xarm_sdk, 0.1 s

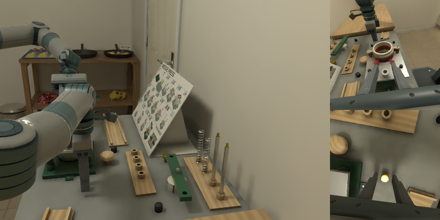R 510 -189 829, 0 1 -100, 1 -100 -1, 43. L 460 100 941, 0 -82 -57, -100 1 0, 40. Base. Camera 536 -932 1326, 25 90 -35, 97 -25 4
right.set_servo_cartesian([509.5, -188.9, 828.9, -179.7, -0.2, 0.8])
right.set_gripper_position(289)
left.set_servo_cartesian([460.4, 99.5, 941.3, -179.7, -55.1, -90.7])
left.set_gripper_position(265)
base.move(0.0, 0.0, 0.0)

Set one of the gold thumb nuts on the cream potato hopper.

right.set_servo_cartesian([509.6, -189.3, 829.1, -179.7, -0.2, 0.8])
right.set_gripper_position(116)
left.set_servo_cartesian([460.5, 99.3, 941.3, -179.6, -55.1, -90.7])
